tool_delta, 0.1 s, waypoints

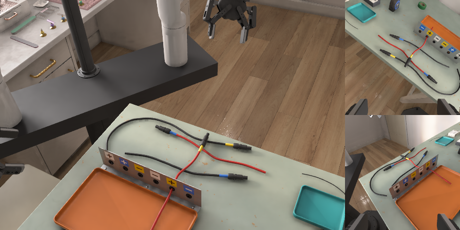R -361 544 464, 73 57 39, 38 14 -92, 85. L 123 533 837, -16 77 -61, -95 -28 -10, 85. Camera 773, -4 70 71, 100 6 0

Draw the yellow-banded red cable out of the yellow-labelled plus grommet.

L500500500500500500496
